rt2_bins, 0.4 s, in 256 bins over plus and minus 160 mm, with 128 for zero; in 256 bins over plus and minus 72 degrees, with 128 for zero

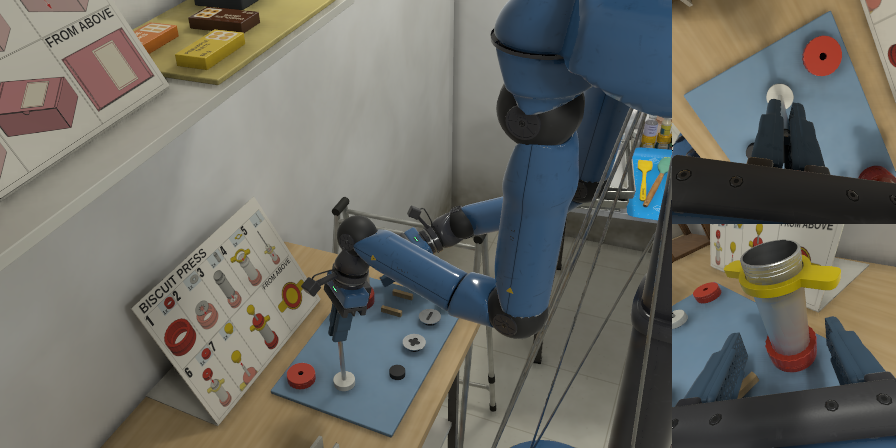R 506 -44 91, 59 74 -31, 78 -63 0, 76. L 438 238 157, 14 21 -97, 83 -56 0, 9. Base. Camera -199 1106 1165, 48 -67 -57, -84 -53 -8

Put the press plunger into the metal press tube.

0 128 128 128 128 128 128 49 136 114 178 128 128 108 254 128 128 128
